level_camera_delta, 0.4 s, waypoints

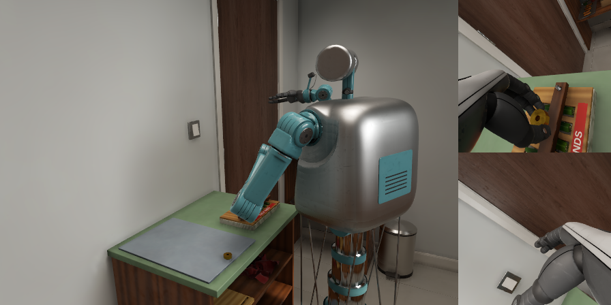R 208 108 1525, -98 3 -17, -16 23 96, 96, tips 15 -12 123, 21 106 124, 4 106 125. L 127 506 1370, 0 100 1, 28 1 -96, 22, tips 15 -28 124, 24 -64 125, 7 -66 125. Base. Camera 615, -1 23 97, 100 4 0

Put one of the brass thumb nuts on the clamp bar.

R500500500 L516501539501464500485t501488497i499507498m500505498 B500500500
